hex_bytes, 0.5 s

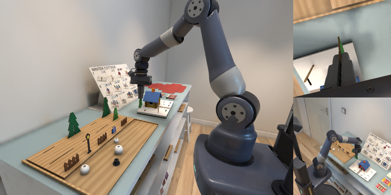R -26 238 775, -1 100 0, -94 -1 34, 3. Base. Camera 356, 1 30 95, 100 -3 0

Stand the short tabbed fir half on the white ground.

5EF7629088037FB7E7FFF800800800
